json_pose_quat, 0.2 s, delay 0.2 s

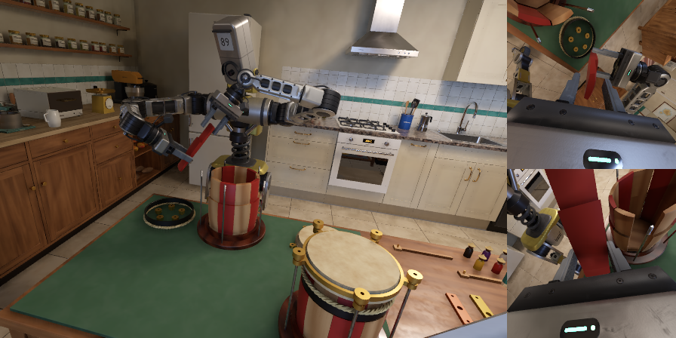R 431 -80 252, -53 64 -56, 81 58 -11, 54. L 394 -10 355, 26 -51 -82, 53 -63 56, 42. Base. Camera 1272 341 572, -91 -19 -36, -23 97 8
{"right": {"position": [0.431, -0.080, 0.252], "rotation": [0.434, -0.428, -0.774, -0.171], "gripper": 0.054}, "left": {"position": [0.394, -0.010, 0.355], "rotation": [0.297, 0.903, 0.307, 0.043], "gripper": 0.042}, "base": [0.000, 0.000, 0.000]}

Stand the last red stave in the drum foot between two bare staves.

{"right": {"rotation": [0.434, -0.427, -0.774, -0.172], "gripper": 0.044}, "left": {"position": [0.395, -0.013, 0.351], "rotation": [0.298, 0.903, 0.307, 0.043]}}
